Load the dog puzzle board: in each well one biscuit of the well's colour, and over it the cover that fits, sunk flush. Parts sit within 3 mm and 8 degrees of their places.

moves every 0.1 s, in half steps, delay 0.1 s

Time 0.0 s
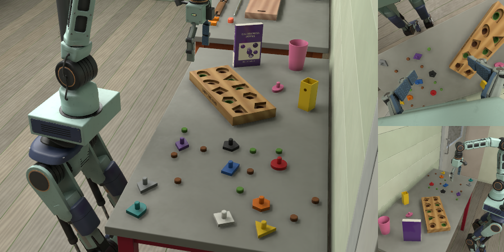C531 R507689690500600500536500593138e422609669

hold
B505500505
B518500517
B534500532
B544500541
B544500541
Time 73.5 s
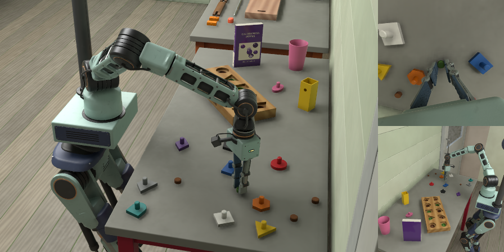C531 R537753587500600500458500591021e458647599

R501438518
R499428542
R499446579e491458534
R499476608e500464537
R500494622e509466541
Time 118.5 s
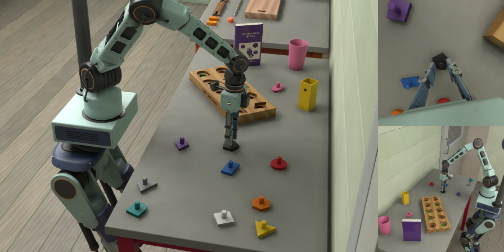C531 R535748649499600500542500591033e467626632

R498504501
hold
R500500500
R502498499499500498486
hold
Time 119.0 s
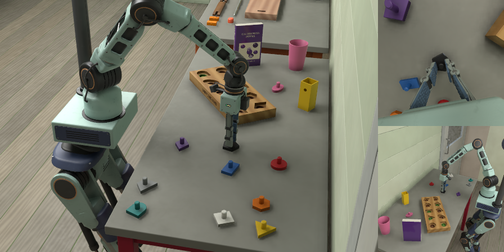C531 R535751649499600500542500591026e468627631

R500500500
hold
hold
R500500500500500500496
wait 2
R500486500
R501468502
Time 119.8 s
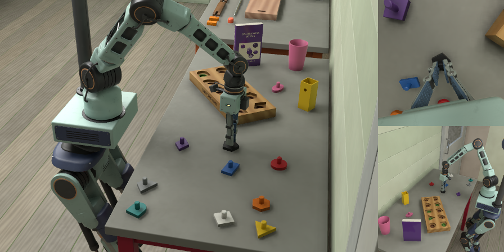C531 R535750649500600500542500591015e468626632

R500444515e476482511
R500430531
R502444566501502502500
R504468598
R505488617
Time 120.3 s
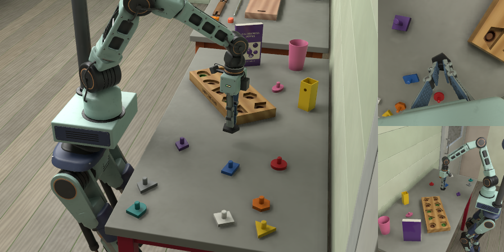C531 R535736659500600500543500590015e463621637

R504498621500502500500e533506537
R504500621
R506500619
R505500617
R505502617502502499500
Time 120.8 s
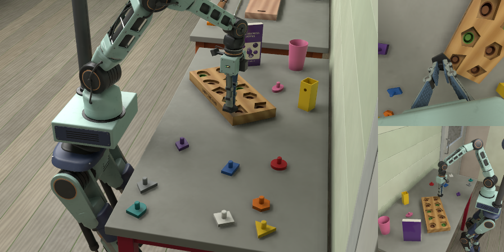C531 R537735692500600499544501590015e472623649

R504504605e538520541
R503506595e535522538
R503512563e526518528
R501516535
R501512512
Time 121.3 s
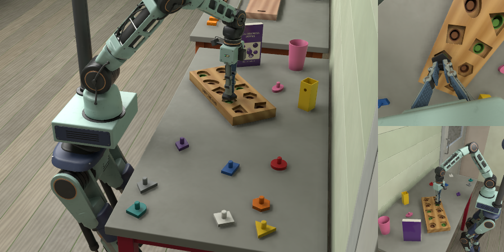C531 R538737716500600499545501590015e482628661

hold
hold
hold
hold
R500504500
R500508500
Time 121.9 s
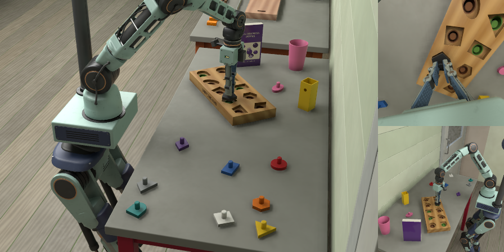C531 R538738717500600500545500590015e483629661

R500510500499500498500
R500508500
R500508500
R500508500
R500510500
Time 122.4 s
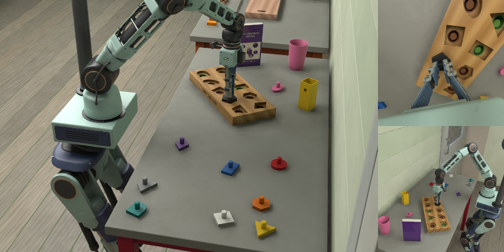C531 R538740717501600500545500590015e483629662

R500510500
R500508500
R500508500
hold
hold
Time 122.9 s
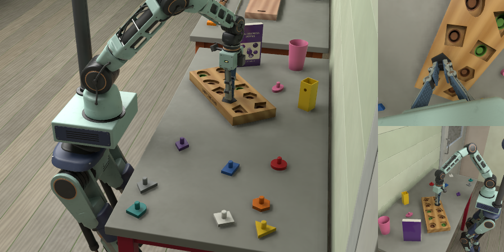C531 R538743717501600500545500590015e484630662

hold
R500500500500500500511
hold
hold
hold
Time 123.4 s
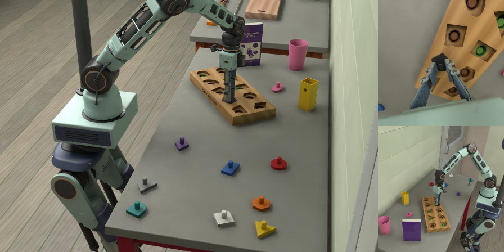C531 R538743717501600500545500590026e484630662

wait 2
R500484500
R502462501
R508434506500496500500
R518420514502490499512
R550444538503474495500e520516505
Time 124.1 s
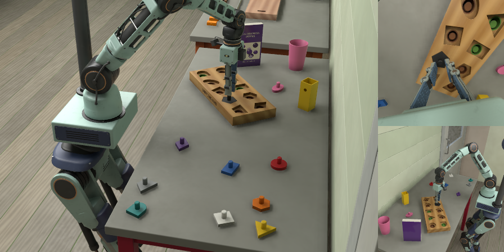C531 R539735718501600500543500590026e481628662

R579482561506456490500
R594512572505446488500
R592522572506440486500
R588526569506436484500
R589528569503434481500
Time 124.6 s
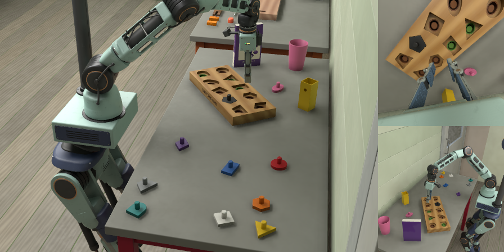C531 R558730732508600506505494600038e493639667

R590528571502436479500
R591528573502440479500
R588528569501448481500
R577528560500458484500
R556528545500472485500
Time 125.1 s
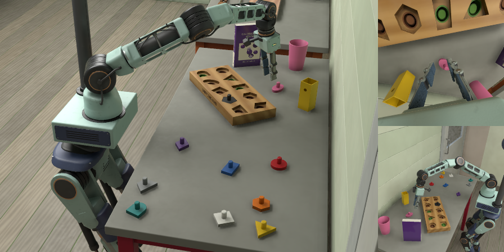C531 R582737750517597514450496586038e505660682

R532526526499486490500
R516514512500494494500
hold
hold
R499500498500500500500
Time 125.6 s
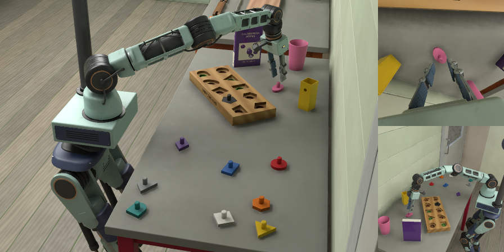C531 R590742757522596517438500578038e507670690

hold
R500504500
R501514502
R501524502
R500532500e506516492
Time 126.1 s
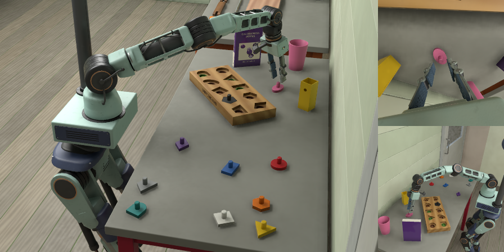C531 R590744757521596517438500578038e507670690

R500536500500500500488
R502528499
R500516500
R500510500
hold
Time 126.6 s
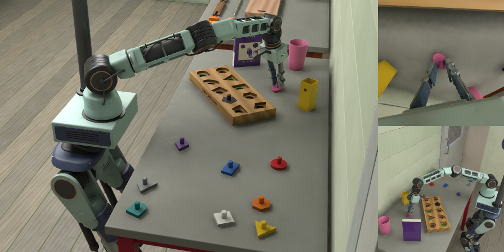C531 R590751757521596517438500578026e508674689

hold
R498500501500500500486
hold
hold
hold
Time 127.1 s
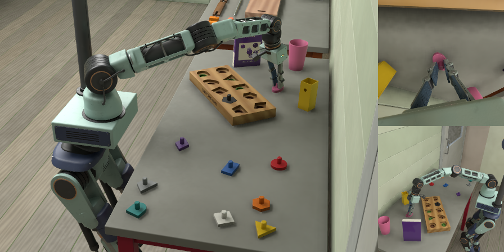C531 R590751757522596517438500578015e508674689

hold
hold
R500482500500500500496
R498462499
R481438499500506500500
R459424501500516500500
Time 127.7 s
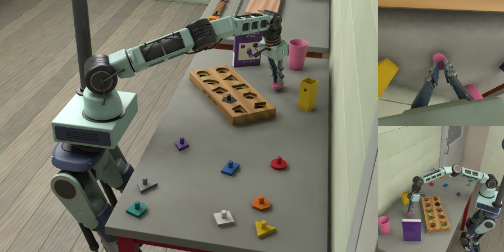C531 R590747757522596517438500578015e508672689

R425440500500530500500
R400474498500546500500e460404469
R389496495499556502500e453414486
R383500497501562502500e446422507
R387502498499564502500e444436522
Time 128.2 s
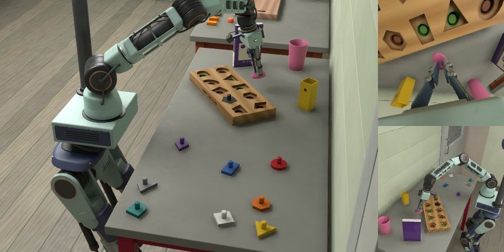C531 R566735757528596508473500596015e498648683

R387502498499568502500e444446532
R387500498501566502500e447454533
R384500499501564502500e448462531
R388502500501556502500
R398506499499548502500
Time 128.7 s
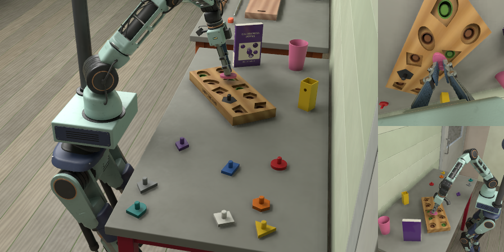C531 R535735757527596492532499595015e482633689

R425512500499532502500
R456518500501518502500
R484514500
hold
hold
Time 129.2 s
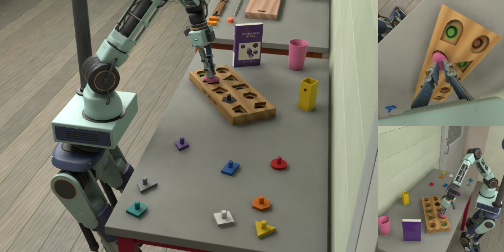C531 R521738756524596486551499586015e476629694

R500500500
hold
R501504502498500501500
R501508502
R501510502
R500510500
R500510500
